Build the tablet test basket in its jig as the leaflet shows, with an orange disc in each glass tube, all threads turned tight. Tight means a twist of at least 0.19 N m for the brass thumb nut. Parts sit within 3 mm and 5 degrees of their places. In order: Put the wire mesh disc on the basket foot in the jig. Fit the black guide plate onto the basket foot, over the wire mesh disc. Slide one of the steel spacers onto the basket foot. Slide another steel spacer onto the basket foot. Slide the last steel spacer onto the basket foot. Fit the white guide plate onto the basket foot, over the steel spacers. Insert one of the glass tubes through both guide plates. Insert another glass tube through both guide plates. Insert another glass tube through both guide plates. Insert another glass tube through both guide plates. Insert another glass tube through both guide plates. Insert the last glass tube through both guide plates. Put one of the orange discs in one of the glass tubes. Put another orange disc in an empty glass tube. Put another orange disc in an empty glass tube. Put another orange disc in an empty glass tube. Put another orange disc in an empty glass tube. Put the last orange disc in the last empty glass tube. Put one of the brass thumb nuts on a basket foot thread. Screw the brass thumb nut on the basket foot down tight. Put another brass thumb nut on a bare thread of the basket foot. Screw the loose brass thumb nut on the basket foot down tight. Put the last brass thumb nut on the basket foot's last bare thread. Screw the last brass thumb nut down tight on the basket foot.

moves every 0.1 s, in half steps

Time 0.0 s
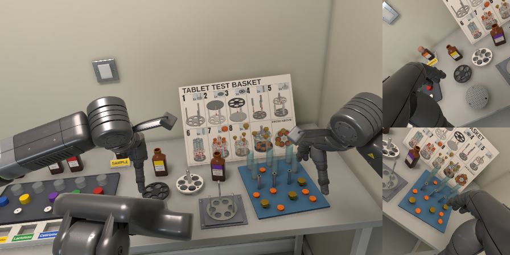C531 R557620387500600500488500599096t515488623i521606624m504606625r487607622l472604602e601623322 L459612392500600500512500401096t515512623i521394624m504394625r487393622l472396602e385581350

R497498498 L497498498
B502504498
B507514493
R496496499 B514527487
L489500502 B521539481
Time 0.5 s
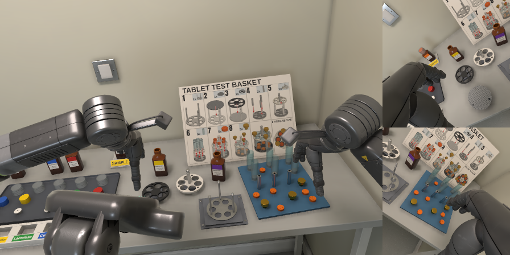C531 R553620387499600500491500600096t515488623i521606624m504606625r487607622l472604602e596623322 L454611394499600500509500400096t515512623i521394624m504394625r487393622l472396602e380581354

B526547477
B529552474
B529552474
B527548475
B522540479
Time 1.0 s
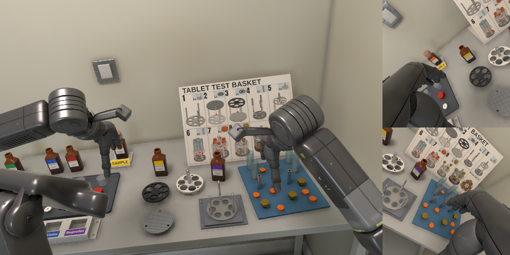C531 R533620392500600500500500600096t515488623i521606624m504606625r487607622l472604602e572623322 L436612408500600500500500400096t515512623i521394624m504394625r487393622l472396602e361581373

B516529485
B508516493
hold
hold
hold
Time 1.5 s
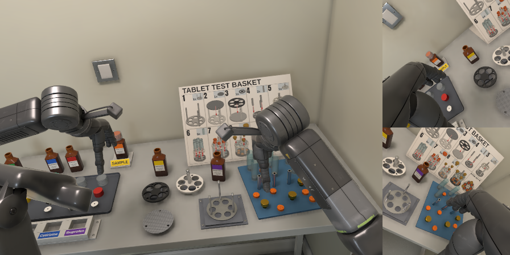C531 R530620393500600500502500600096t515488623i521606624m504606625r487607622l472604602e565624322 L433611410500600500498500400096t515512623i521394624m504394625r487393622l472396602e355581379

hold
hold
hold
hold
hold
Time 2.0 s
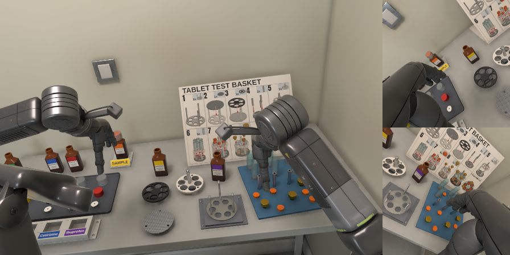C531 R529620393500600500502500600096t515488623i521606624m504606625r487607622l472604602e565623323 L432612411500600500498500400096t515512623i521394624m504394625r487393622l472396602e354581379

hold
hold
R497496498
R495488496e500494500 L495488496e504502508
R496472495e500482500 L497472493e508500513
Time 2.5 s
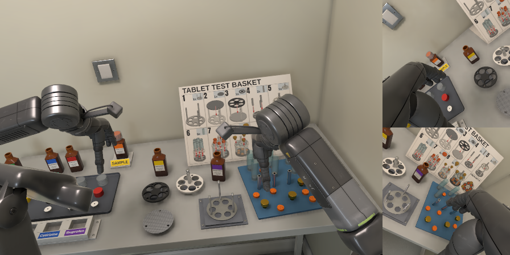C531 R529618393500600500502500600096t515488623i521606624m504606625r487607622l472604602e565623323 L432610411500600500498500400096t515512623i521394624m504394625r487393622l472396602e355581380

R499458494503500500500e500466497 L499456492503500500500e512490511
R499448494e500458497 L499448494e511484508
R498438496e496452505 L498440496e514478505
R497444498e496452505 L497446498e513476502
R496456499e498458499 L497458500e509476501
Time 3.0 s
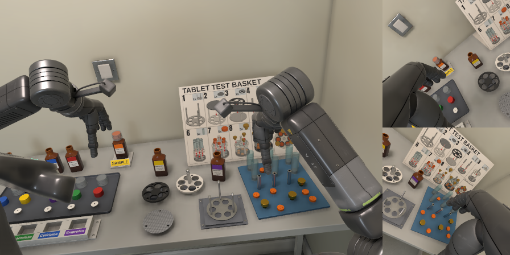C531 R529605392500600501502499600096t515488623i521606624m504606625r487607622l472604602e564612324 L433597410500600501498501400096t515512623i521394624m504394625r487393622l472396602e357577381

R498458499e498458496 L497458500e508472499
R498456499e498458499 L498456499e508472499
R498456499e498458499 L498458499e508474499
R497462500e498464499 L497464500e507476500
R497460500e499464502 L496462502e509476501
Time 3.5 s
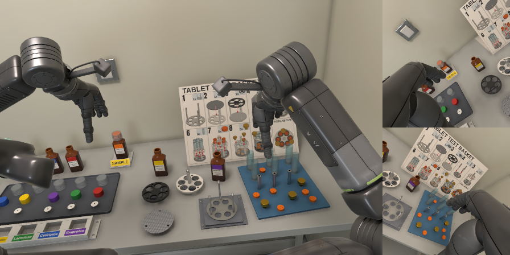C531 R530595392500600501502499600096t515488623i521606624m504606625r487607622l472604602e564602323 L433587410500600501498501400096t515512623i521394624m504394625r487393622l472396602e359570381

R497458500498500499500e499460502 L497460500e510476503
R497458500e499460502 L499460502498500499500e512480504
R497466500e499468502 L499468502e513488507
R499478502e498478499 L497478500e513498509
Re500492500 L497492500e510508510
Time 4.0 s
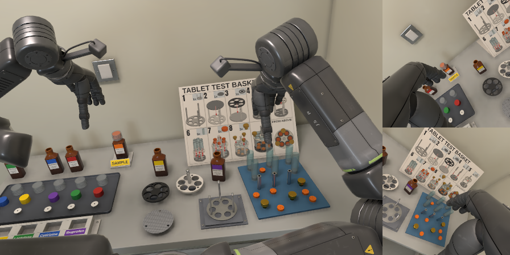C531 R530587393500600500502500600096t515488623i521606624m504606625r487607622l472604602e563593324 L433579411500600500498500400096t515512623i521394624m504394625r487393622l472396602e361566383

R497498500 Le508508506
hold
R497496498500500500500
hold
hold
R496496499
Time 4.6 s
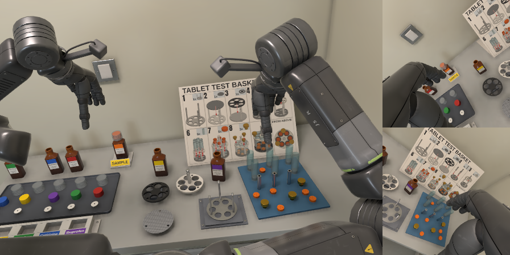C531 R530588393500600500502500600096t515488623i521606624m504606625r487607622l472604602e563593324 L433579411500600500498500400096t515512623i521394624m504394625r487393622l472396602e362568383

R493498500500500503500
R486500502500498507500
R479500505501498513500
R471500506501498516500e501500496
R465502507500496520500e504500491
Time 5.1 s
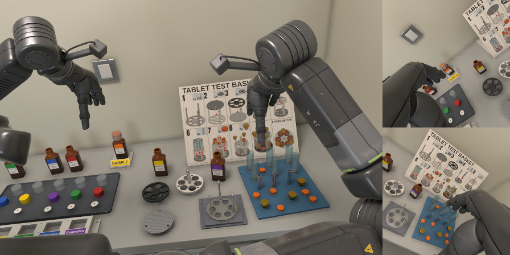C531 R526588394492600500501500600096t515488623i521606624m504606625r487607622l472604602e563594325 L433579411500600500498500400096t515512623i521394624m504394625r487393622l472396602e362567383

R458504507500496524500e504500491
R453504508501496530500e504502491
R445500508499498536500e505502489
R440496508497498542500e504500488
R435492508496500546500e502498487 Le503498500
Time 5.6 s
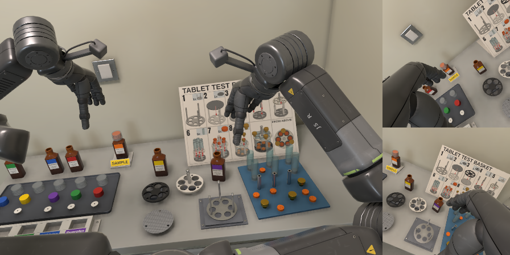C531 R512589397465594499498501600096t515488623i521606624m504606625r487607622l472604602e563594323 L433579411500600500498500400096t515512623i521394624m504394625r487393622l472396602e361567383

R432488505491500553500e501502488
R432480505490502559500e504504488
R437472506485506566500e505504486
R441466507481510570500e504502481 Le501498498
R447458511478512575500e502504484
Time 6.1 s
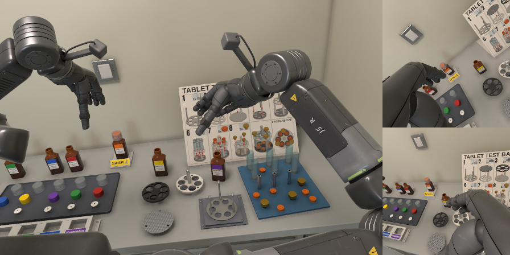C531 R494583398422562492498511599096t515488623i521606624m504606625r487607622l472604602e564594320 L433579411500600500498500400096t515512623i521394624m504394625r487393622l472396602e361567383

R458450517476516579500e502506484
R471450523470520582500e504506484
R483452530468522583500e506504482
R498460538463524582500e504504484
R512468545462528581500e503506485
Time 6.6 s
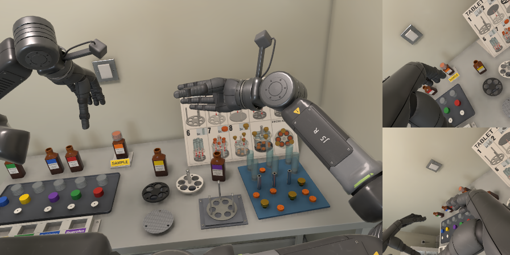C531 R487568406400493501498537593096t515488623i521606624m504606625r487607622l472604602e564595316 L433579411500600500498500400096t515512623i521394624m504394625r487393622l472396602e361567383

R525482550460530580500e503508485
R537496554459532581500e503506485
R552510555458536583500
R566526555456540582500
R575536549457542580500
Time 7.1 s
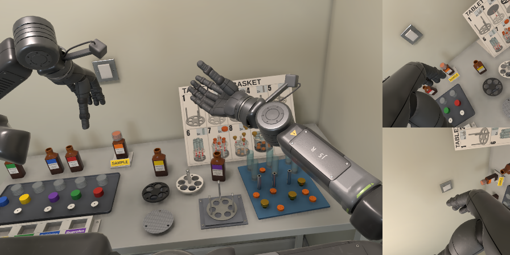C531 R500567421434437541486564575096t515488623i521606624m504606625r487607622l472604602e565597313 L433579411500600500498500400096t515512623i521394624m504394625r487393622l472396602e361567383

R580538540461542578500
R577530526467544573500
R568516512473544565500
R565506502475546559500
R566510501472544556500
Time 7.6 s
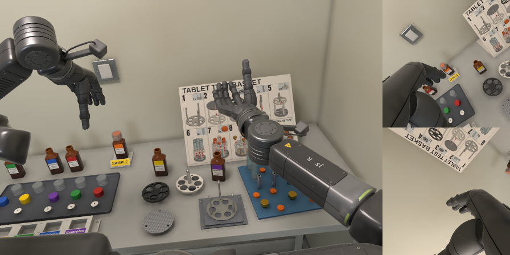C531 R523574429501432574469570565096t515488623i521606624m504606625r487607622l472604602e565597311 L433579411500600500498500400096t515512623i521394624m504394625r487393622l472396602e361567383

R568530505466540554500
R567552509459536557500
R566566508455532559500
R556576504452530559500e498490516 Le501500498
R543578494454528558500e500488517
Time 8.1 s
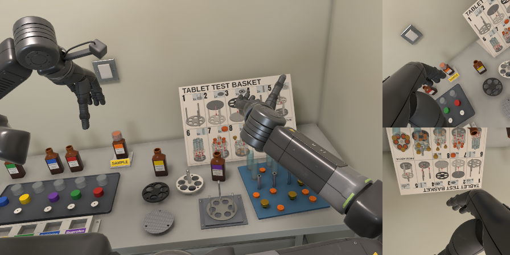C531 R542590431550475583452572551096t515488623i521606624m504606625r487607622l472604602e565596315 L433579411500600500498500400096t515512623i521394624m504394625r487393622l472396602e361567383

R529574484453526555500e498488516
R515574476451522554500e498488513 Le506504502
R501564468452520549500e496488512
R491554461453518548500e496488512
R482544457453514545500e497486510 Le501496498
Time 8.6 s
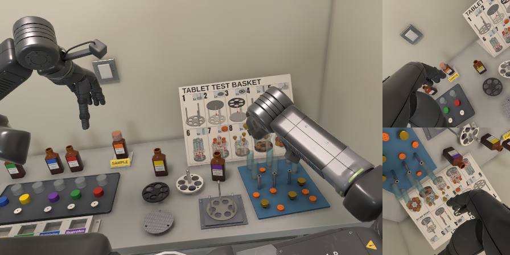C531 R546610424564535569429562534096t515488623i521606624m504606625r487607622l472604602e564593319 L433579411500600500498500400096t515512623i521394624m504394625r487393622l472396602e362567383

R477536454454512543500e496484509
R473528451455510542500e497486508
R473520451458510541500e497488508
R475512452462508539500e497486500
R478506455464508536500e498486499
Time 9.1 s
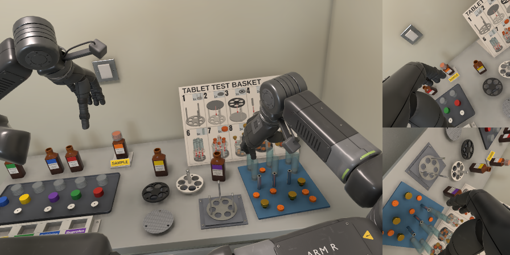C531 R539619411547578542412543520096t515488623i521606624m504606625r487607622l472604602e563590321 L433579411500600500498500400096t515512623i521394624m504394625r487393622l472396602e361567383

R479496458467506535500e498486499
R479492460469506532500e498488503
R480486463473506530500e498488503
R482482467475504529500e498488499
R484478471479504526500e498488499
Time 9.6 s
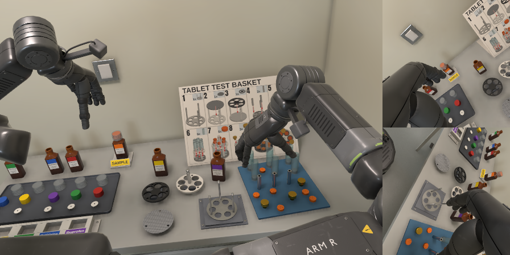C531 R534618401523596517404521517096t515488623i521606624m504606625r487607622l472604602e563586321 L433579411500600500498500400096t515512623i521394624m504394625r487393622l472396602e361567383

R486478475482504524500e500494497
R488478476485502521500e499494502
R490478480486500519500e498490499
R490480483488500516500
R492482487492502511500
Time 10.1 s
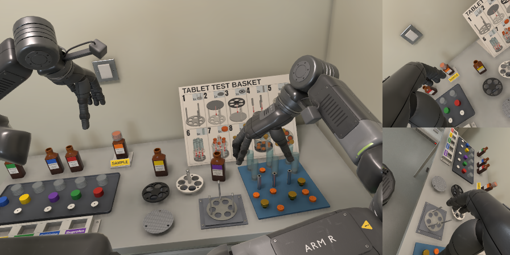C531 R531613395505600504401504516096t515488623i521606624m504606625r487607622l472604602e563584320 L433579411500600500498500400096t515512623i521394624m504394625r487393622l472396602e361567383

R495486489494502508500
R496490492495500506500
R496494495
R497496498499500502500
R497496498
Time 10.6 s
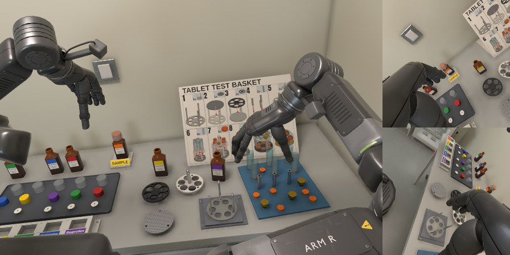C531 R530611393500600500401500517096t515488623i521606624m504606625r487607622l472604602e563584320 L433579411500600500498500400096t515512623i521394624m504394625r487393622l472396602e361567383

hold
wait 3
R495496496
hold
hold
hold
